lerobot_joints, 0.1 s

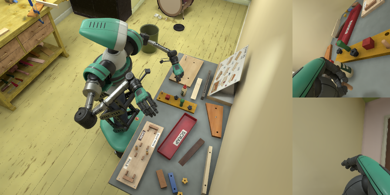R joints 95 70 -64 136 -158 104 -76, 478 -297 481, 81 -14 -57, 32 -71 63, 96, tips 15 -12 123, 21 106 124, 4 106 125, -13 107 122, -28 104 102. L joints -17 55 12 124 71 -53 -35, 419 282 93, 28 2 -96, -63 76 -17, 0, tips 15 -39 124, 25 -56 126, 6 -51 125, -10 -42 56, -22 -42 51. Torso joints 325. Base. Camera 706 -839 1375, -27 53 -81, 88 47 0
{"right_j1.pos": 95.2, "right_j2.pos": 69.7, "right_j3.pos": -64.1, "right_j4.pos": 136.1, "right_j5.pos": -158.3, "right_j6.pos": 103.7, "right_j7.pos": -75.8, "right_grip.pos": 100, "right_thumb_x.pos": 15.0, "right_thumb_y.pos": -12.0, "right_thumb_z.pos": 123.1, "right_index_x.pos": 21.1, "right_index_y.pos": 105.7, "right_index_z.pos": 124.2, "right_middle_x.pos": 4.0, "right_middle_y.pos": 106.3, "right_middle_z.pos": 125.3, "right_ring_x.pos": -12.5, "right_ring_y.pos": 106.7, "right_ring_z.pos": 121.6, "right_little_x.pos": -28.1, "right_little_y.pos": 104.4, "right_little_z.pos": 102.2, "left_j1.pos": -16.8, "left_j2.pos": 55.3, "left_j3.pos": 12.4, "left_j4.pos": 124.5, "left_j5.pos": 70.8, "left_j6.pos": -53.1, "left_j7.pos": -35.4, "left_grip.pos": 0, "left_thumb_x.pos": 14.7, "left_thumb_y.pos": -38.7, "left_thumb_z.pos": 123.9, "left_index_x.pos": 25.1, "left_index_y.pos": -56.2, "left_index_z.pos": 125.7, "left_middle_x.pos": 5.8, "left_middle_y.pos": -51.1, "left_middle_z.pos": 124.6, "left_ring_x.pos": -10.0, "left_ring_y.pos": -42.5, "left_ring_z.pos": 55.9, "left_little_x.pos": -21.7, "left_little_y.pos": -41.5, "left_little_z.pos": 51.1, "t1.pos": 324.6, "forward.pos": 0.0, "left.pos": 0.0, "turn_left.pos": 0.0}

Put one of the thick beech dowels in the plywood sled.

{"right_j1.pos": 95.2, "right_j2.pos": 69.7, "right_j3.pos": -64.1, "right_j4.pos": 136.1, "right_j5.pos": -158.3, "right_j6.pos": 103.8, "right_j7.pos": -75.8, "right_grip.pos": 100, "right_thumb_x.pos": 14.9, "right_thumb_y.pos": -12.0, "right_thumb_z.pos": 123.1, "right_index_x.pos": 21.1, "right_index_y.pos": 105.6, "right_index_z.pos": 124.3, "right_middle_x.pos": 3.9, "right_middle_y.pos": 106.3, "right_middle_z.pos": 125.3, "right_ring_x.pos": -12.6, "right_ring_y.pos": 106.7, "right_ring_z.pos": 121.6, "right_little_x.pos": -28.2, "right_little_y.pos": 104.3, "right_little_z.pos": 102.2, "left_j1.pos": -11.1, "left_j2.pos": 58.2, "left_j3.pos": 11.9, "left_j4.pos": 114.5, "left_j5.pos": 77.6, "left_j6.pos": -56.8, "left_j7.pos": -36.4, "left_grip.pos": 0, "left_thumb_x.pos": 16.7, "left_thumb_y.pos": -45.7, "left_thumb_z.pos": 121.9, "left_index_x.pos": 22.5, "left_index_y.pos": -47.3, "left_index_z.pos": 122.4, "left_middle_x.pos": 5.8, "left_middle_y.pos": -52.1, "left_middle_z.pos": 124.6, "left_ring_x.pos": -10.2, "left_ring_y.pos": -42.6, "left_ring_z.pos": 55.6, "left_little_x.pos": -21.1, "left_little_y.pos": -40.9, "left_little_z.pos": 51.7, "t1.pos": 324.7, "forward.pos": 0.0, "left.pos": 0.0, "turn_left.pos": 0.0}
